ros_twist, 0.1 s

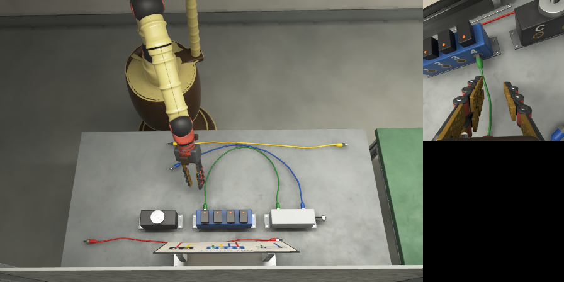R 632 -22 109, 51 -3 -86, -48 -84 -25, 36. Base. Camera 1115 -87 1546, -40 12 -91, 33 94 -2

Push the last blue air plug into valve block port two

twist: {linear: {x: -0.160, y: -0.059, z: -0.011}, angular: {x: 0.47, y: -0.07, z: -0.82}}
gripper: {position: 0.036}
cmd_vel: {linear: {x: 0.000, y: 0.000}, angular: {z: 0.00}}
